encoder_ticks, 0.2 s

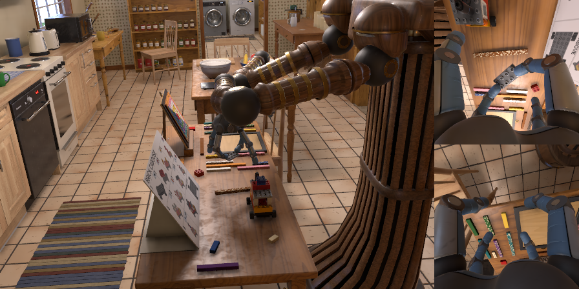R joints -8 67 96 121 -67 -97 -151, 373 -615 878, 0 1 -100, 78 62 0, 109, tips 0 -64 179, 63 0 179, 0 65 179, -65 0 179. L joints 28 83 -99 115 83 -87 -41, 532 12 916, -6 4 -100, 64 77 0, 48, tips 0 34 164, 116 0 177, 0 -34 164, -115 0 177. Torso joints 329. Base. Camera 510 1501 1598, 5 -92 -39, -100 -3 -4
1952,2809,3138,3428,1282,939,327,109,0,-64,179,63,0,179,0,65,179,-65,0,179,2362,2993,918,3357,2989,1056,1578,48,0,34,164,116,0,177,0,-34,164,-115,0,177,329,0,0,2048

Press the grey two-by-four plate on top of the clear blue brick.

1952,2809,3137,3429,1281,939,327,109,0,-63,178,63,0,179,0,65,179,-64,1,179,2399,3009,911,3410,3001,1041,1490,33,0,30,162,116,0,177,0,-27,160,-115,0,177,329,0,0,2048
